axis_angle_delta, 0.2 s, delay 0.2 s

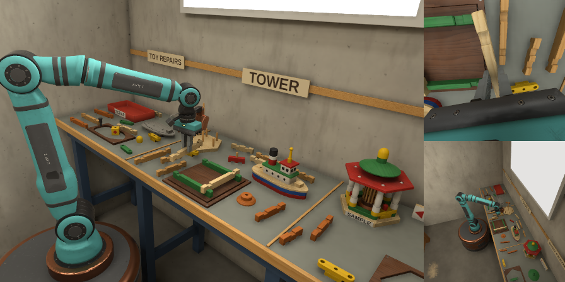R 517 -13 98, 0 2 -100, -55 83 1, 15. Base. Camera 155 -1129 636, 36 85 -40, 93 -38 4

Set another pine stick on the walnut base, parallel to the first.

position: 1.3 -6.6 -1.4; rotation: -0.06 0.00 -1.00 9.3; gripper: 0.0
